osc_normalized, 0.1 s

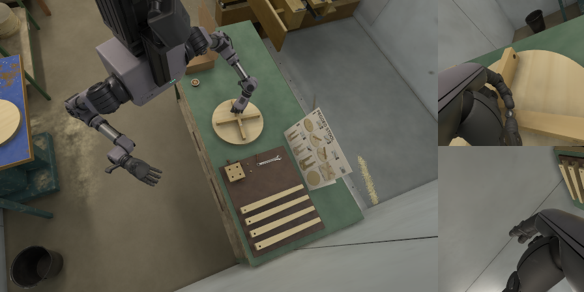R 310 -284 1374, 53 17 83, 81 18 -56, 96, tips 15 -12 123, 26 105 124, 5 106 125, -16 106 122, -40 102 103. L 178 452 925, 0 0 -100, -18 98 0, 3, tips 16 -35 108, 22 -63 109, 5 -43 74, -11 -40 66, -27 -38 59. Base. Camera 717 -311 2409, -26 31 -92, 67 74 5

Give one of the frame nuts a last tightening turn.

[0.000, 0.000, 0.000, 0.000, 0.000, 0.000, -1.00, 0.000, 0.000, 0.000, 0.000, 0.000, 0.000, 0.000, 0.000, 0.000, 0.000, 0.000, 0.000, 0.000, 0.000, 0.000, 0.000, 0.000, 0.000, 0.000, 0.000, 0.000, 0.94, 0.001, -0.007, -0.010, 0.000, 0.019, -0.010, 0.000, 0.000, 0.000, 0.000, 0.000, 0.000, 0.000, 0.000, 0.000, 0.000, 0.000, 0.000]
